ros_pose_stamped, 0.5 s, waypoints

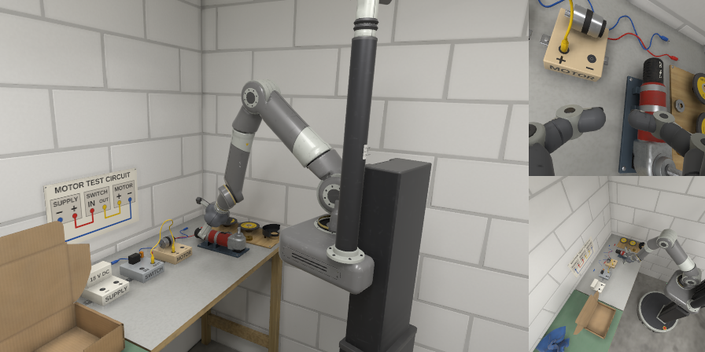R 692 24 1007, 68 -9 -73, 33 -85 41, 24, tips 0 -25 157, 30 122 159, 0 23 160, -30 122 159. Base. Camera -461 848 1561, 69 -69 -22, -71 -71 3
pose: {position: {x: 0.6924, y: 0.0236, z: 1.0068}, orientation: {x: 0.898, y: 0.238, z: 0.342, w: 0.139}}
gripper: {position: 0.0240}
thumb: {thumb_x: 0.0000, thumb_y: -0.0245, thumb_z: 0.1573}
index: {index_x: 0.0303, index_y: 0.1225, index_z: 0.1590}
middle: {middle_x: 0.0000, middle_y: 0.0227, middle_z: 0.1599}
ring: {ring_x: -0.0303, ring_y: 0.1220, ring_z: 0.1594}
base: {forward: 0.0000, left: 0.0000, turn_left: 0.000}

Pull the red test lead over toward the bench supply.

pose: {position: {x: 0.6854, y: -0.0259, z: 1.0168}, orientation: {x: 0.839, y: 0.473, z: 0.212, w: 0.164}}
thumb: {thumb_x: 0.0000, thumb_y: -0.0248, thumb_z: 0.1574}
index: {index_x: 0.0303, index_y: 0.1262, index_z: 0.1554}
middle: {middle_x: 0.0000, middle_y: 0.0228, middle_z: 0.1599}
ring: {ring_x: -0.0303, ring_y: 0.1253, ring_z: 0.1563}
